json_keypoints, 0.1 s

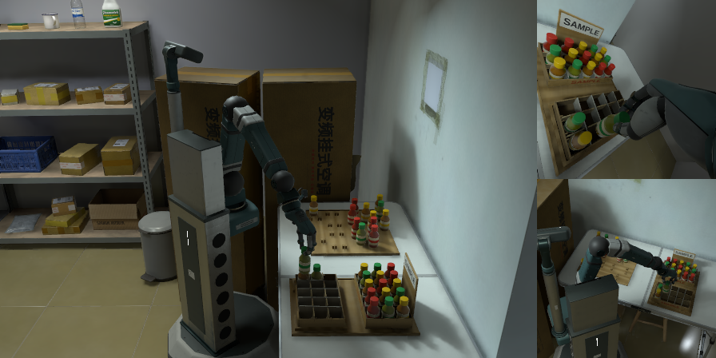R -4 -507 198, 0 0 -100, -15 -99 0, 19, tips 15 27 124, 22 62 126, 4 61 125. Base. Camera -965 -1462 1063, 59 70 -41, 76 -65 -2
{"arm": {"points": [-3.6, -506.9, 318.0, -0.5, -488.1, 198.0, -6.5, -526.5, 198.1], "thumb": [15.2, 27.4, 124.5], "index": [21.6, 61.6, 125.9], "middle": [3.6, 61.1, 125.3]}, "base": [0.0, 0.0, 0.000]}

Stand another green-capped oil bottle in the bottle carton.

{"arm": {"points": [-10.2, -508.6, 294.0, -8.1, -496.6, 174.0, -12.2, -520.5, 173.9], "thumb": [16.2, 37.9, 122.1], "index": [20.5, 54.5, 123.5], "middle": [3.8, 58.3, 124.2]}, "base": [-0.3, 0.0, 0.000]}
